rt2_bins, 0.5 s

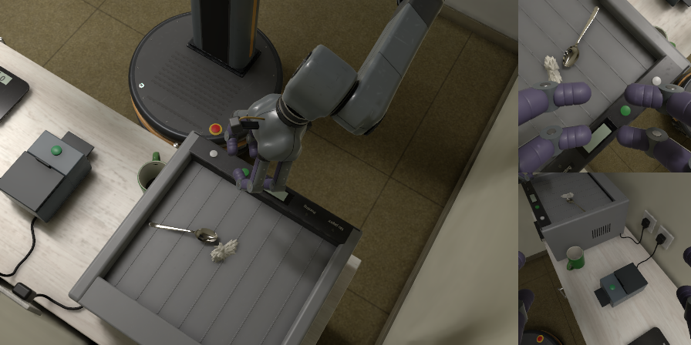R 588 -48 530, 38 69 -61, 88 -47 3, 151, tips 22 -87 176, 22 87 176, -22 87 176, -22 -87 176. L 590 503 356, 32 -25 -91, -70 -71 -5, 27, tips 22 25 156, 22 -21 156, -22 -21 156, -22 21 156. Camera 934 681 1273, -35 -15 -92, -53 85 6

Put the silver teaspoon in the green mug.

0 128 128 128 128 128 128 0 128 128 128 128 128 128 128 128 128 128 128 128 189 94 91 170 153 77 220 128 126 128 128 128 128 128 128 128 128 128 128
